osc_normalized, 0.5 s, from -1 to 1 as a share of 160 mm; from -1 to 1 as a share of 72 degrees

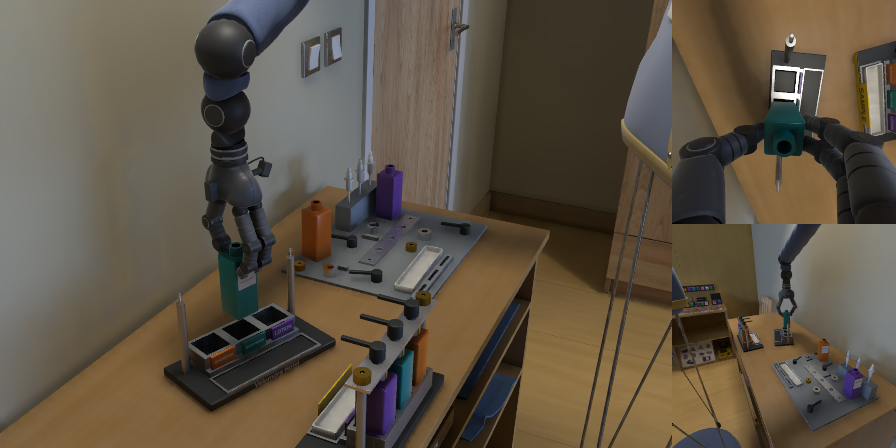R 809 -128 196, -2 0 -100, -67 74 2, 41, tips 0 -32 176, 15 31 178, -15 31 178. Base. Camera 705 1091 841, -5 -90 -43, -100 5 1

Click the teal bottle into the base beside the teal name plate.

[0.005, 0.002, -0.151, 0.006, 0.002, -0.012, 0.65, 0.000, 0.000, 0.000, 0.000, 0.000, 0.000, 0.000, 0.000, 0.000, 0.000, 0.000, 0.000]
